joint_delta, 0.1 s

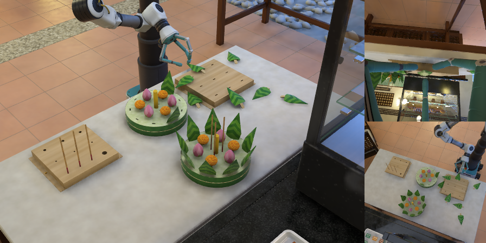R joints 49 46 -124 122 -29 -87 53, 445 -138 22, 83 -2 -56, 24 91 33, 40, tips 0 -26 167, 23 13 167, -23 13 168. Torso joints 455. Base. Camera 1703 -1269 1056, -59 51 -62, 66 75 -1

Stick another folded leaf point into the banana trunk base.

R500498502491500505502501t500500500i500500500m500500500 B500500500
